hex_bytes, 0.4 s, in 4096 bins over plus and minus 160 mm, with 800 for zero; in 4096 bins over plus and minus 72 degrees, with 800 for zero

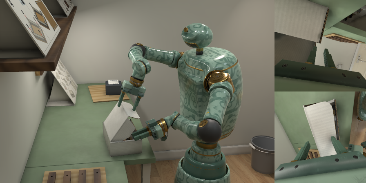R -41 562 1365, -33 94 -8, 92 34 21, 70. L 5 664 1243, -92 30 -25, 27 3 -96, 24. Base. Camera 766, 1 33 94, 100 -2 0

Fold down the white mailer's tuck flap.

7AD9AB8FB8BE7FF8035CF65F9ECA22864AF97DC8B7800800800
